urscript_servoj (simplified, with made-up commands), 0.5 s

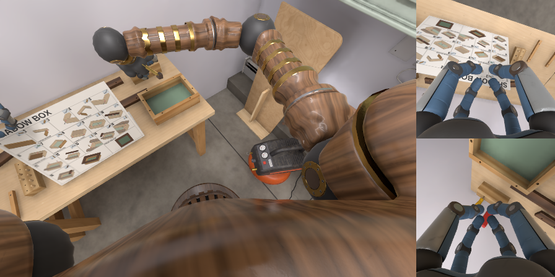R joints 11 82 -87 106 41 -102 -1, 729 104 261, 66 -9 -74, 6 100 -7, 17, tips 0 -18 179, 18 0 178, 0 19 179, -18 0 178. L joints 95 106 -83 122 107 -88 19, 474 520 338, 0 0 -100, -99 15 0, 28, tips 0 23 179, 23 0 178, 0 -24 179, -24 0 179. Torso joints 322. Base. Camera 94 -12 744, 41 -11 -91, -26 -97 0
right: servoj([0.1962, 1.4356, -1.5157, 1.8415, 0.7164, -1.7717, -0.0130])
right: rq_move(233)
right: set_thumb([0.000, -0.018, 0.179])
right: set_index([0.018, 0.000, 0.178])
right: set_middle([0.000, 0.019, 0.179])
right: set_ring([-0.018, 0.000, 0.178])
left: servoj([1.6563, 1.8533, -1.4441, 2.1229, 1.8727, -1.5284, 0.3268])
left: rq_move(219)
left: set_thumb([0.000, 0.023, 0.179])
left: set_index([0.023, 0.000, 0.178])
left: set_middle([0.000, -0.024, 0.179])
left: set_ring([-0.024, 0.000, 0.179])
set_torso([0.322])
set_base([0.000, 0.000, 0.0000])

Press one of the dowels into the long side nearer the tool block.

right: servoj([0.1646, 1.5321, -1.4646, 1.7233, 1.0783, -1.7821, 0.2149])
right: set_index([0.018, 0.000, 0.179])
right: set_middle([0.000, 0.019, 0.178])
right: set_ring([-0.018, 0.000, 0.179])
left: set_thumb([0.000, 0.024, 0.179])
left: set_index([0.024, 0.000, 0.179])
